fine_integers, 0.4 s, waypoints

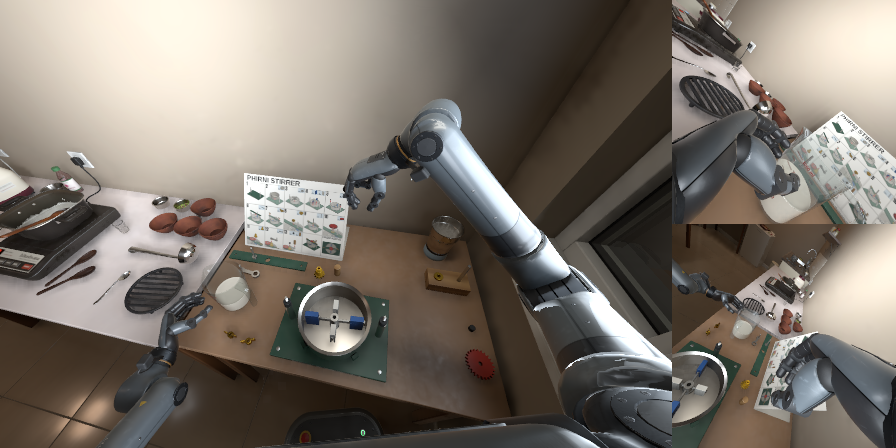R 528 -99 404, 0 0 -100, 43 90 0, 19, tips 17 29 124, 25 65 125, 6 65 125, -13 40 67. L 453 372 107, 71 -69 -15, -69 -72 0, 36, tips 17 -19 124, 26 -74 125, 6 -69 125, -15 -76 121. Base. Head -4 46. Camera 130 -6 753, 69 -5 -72, -7 -100 0
52848,-9904,40412,6849,30638,54,1918,1680,2907,12385,2513,6477,12455,560,6473,12486,-1311,4029,6686,45267,37171,10723,19200,-7787,16535,3573,1717,-1941,12350,2604,-7443,12470,560,-6884,12462,-1519,-7613,12117,0,0,0,-722,8022

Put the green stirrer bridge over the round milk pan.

52849,-9896,40412,6849,30638,55,1924,1631,2870,12306,2498,6506,12503,560,6479,12483,-1319,4023,6659,45268,37174,10724,19199,-7787,16535,2261,1720,-2560,12352,2575,-6637,12470,560,-6075,12465,-1491,-6802,12115,8,4,-3,-731,8016
